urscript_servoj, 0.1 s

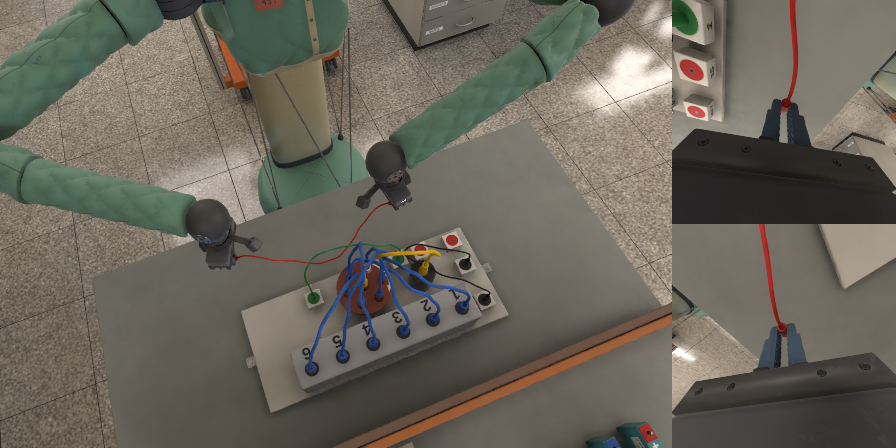R joints 87 66 -104 124 -101 80 -9, 610 -338 953, -2 -4 -100, 93 -37 0, 10. L joints 99 33 -118 120 -95 75 4, 610 91 942, -2 16 -99, -99 -13 0, 11. Torso joints 756. Base. Camera 1082 -183 1952, -42 10 -90, 35 93 -6
servoj([1.5231, 1.1549, -1.8121, 2.1595, -1.7661, 1.3901, -0.1657]) # right
rq_move(232) # right
servoj([1.7213, 0.5776, -2.0640, 2.0937, -1.6632, 1.3171, 0.0678]) # left
rq_move(230) # left
set_torso([0.756])
set_base([0.000, 0.000, 0.0000])

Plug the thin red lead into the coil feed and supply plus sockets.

servoj([1.5062, 1.1222, -1.7871, 2.1979, -1.7666, 1.2720, -0.0091]) # right
rq_move(255) # right
servoj([1.7239, 0.6895, -2.0522, 2.1203, -1.6755, 1.2462, -0.0047]) # left
rq_move(254) # left
set_torso([0.753])
